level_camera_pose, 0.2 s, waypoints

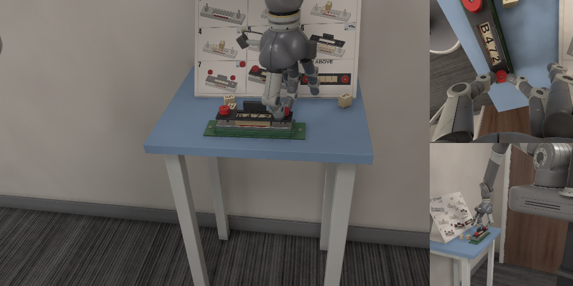R 106 411 704, 0 100 0, 56 0 83, 18, tips 0 -22 175, 30 101 174, 0 20 178, -30 102 173. Base. Camera 477, -6 57 82, 99 11 0
R527603426500600500556500583018t500500500i500500500m500500500r500500500 B500500500

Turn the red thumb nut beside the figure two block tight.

R527603426500600500557500582004t500499500i500504498m500499500r500505497
